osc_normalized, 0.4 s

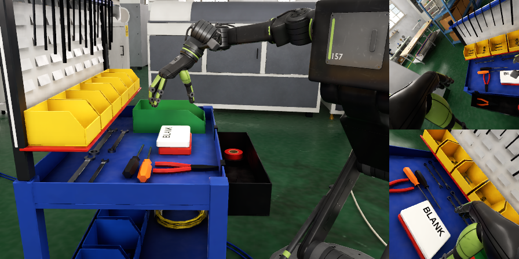R 467 -339 909, 0 0 -100, 98 -22 0, 96, tips 15 -12 123, 21 106 124, 4 106 125, -13 107 122, -28 101 104. L 358 -53 1251, 0 0 -100, -100 0 0, 96, tips 15 12 123, 21 -106 124, 4 -106 125, -13 -107 122, -28 -104 102. Camera 1033 514 1130, -58 -76 -29, -80 60 1

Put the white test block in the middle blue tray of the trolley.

[0.138, 0.211, -0.114, -0.008, -0.012, -0.428, -1.00, 0.000, 0.000, 0.000, 0.000, 0.000, 0.000, 0.000, 0.000, 0.000, 0.000, 0.000, 0.000, 0.000, 0.000, 0.000, 0.003, 0.001, -0.001, 0.000, 0.000, 0.000, -1.00, 0.000, 0.000, 0.000, 0.000, 0.000, 0.000, 0.000, 0.000, 0.000, 0.000, 0.000, 0.000, 0.000, 0.000, 0.000]
